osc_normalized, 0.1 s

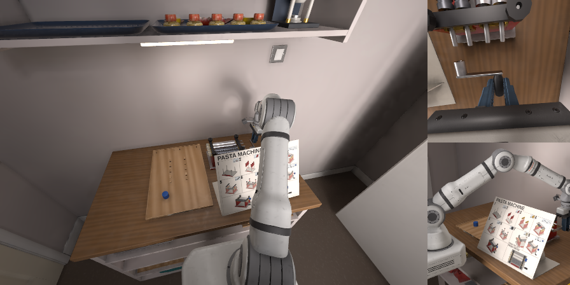R 685 -251 969, 0 3 -100, 100 1 0, 17. Base. Camera 6 134 1608, 73 -14 -67, -18 -98 0

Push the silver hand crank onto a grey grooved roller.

[0.000, 0.005, -0.001, 0.000, 0.000, 0.000, 1.00, 0.000, 0.000, 0.000]
